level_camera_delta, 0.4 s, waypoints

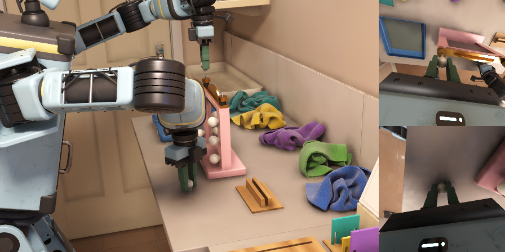R -38 568 1134, 1 100 0, 69 0 72, 22. L 29 309 1428, 0 100 0, 11 0 -99, 22. Base. Camera 586, -2 33 94, 100 6 0

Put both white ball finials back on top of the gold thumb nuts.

R500463500500501500479 L501508499500500500478 B500500500
